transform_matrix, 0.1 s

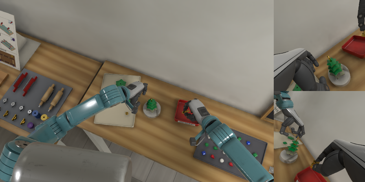R 491 -92 1020, 11 41 -91, 75 56 34, 0, tips 16 37 124, 17 54 125, 6 45 63. L 475 101 989, 1 -21 -98, -100 2 -2, 21, tips 17 -22 107, 17 -72 108, 6 -44 74. Base. Camera 68 -161 2038, 37 25 -89, 45 -89 -7
right matrix: -0.651 0.751 0.110 0.491 0.719 0.564 0.407 -0.092 0.244 0.344 -0.907 1.020; gripper: 0.000; thumb: 0.016 0.037 0.124; index: 0.017 0.054 0.125; middle: 0.006 0.045 0.063
left matrix: -0.018 -1.000 0.013 0.475 -0.978 0.015 -0.209 0.101 0.209 -0.017 -0.978 0.989; gripper: 0.021; thumb: 0.017 -0.022 0.107; index: 0.017 -0.072 0.108; middle: 0.006 -0.044 0.074
base: 0.000 0.000 0.000

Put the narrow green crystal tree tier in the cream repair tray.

right matrix: -0.651 0.751 0.110 0.491 0.718 0.564 0.407 -0.092 0.244 0.344 -0.907 1.021; gripper: 0.001; thumb: 0.017 0.046 0.121; index: 0.018 0.045 0.121; middle: 0.006 0.045 0.062
left matrix: -0.019 -1.000 0.015 0.483 -0.978 0.015 -0.210 0.094 0.210 -0.019 -0.978 0.997; gripper: 0.022
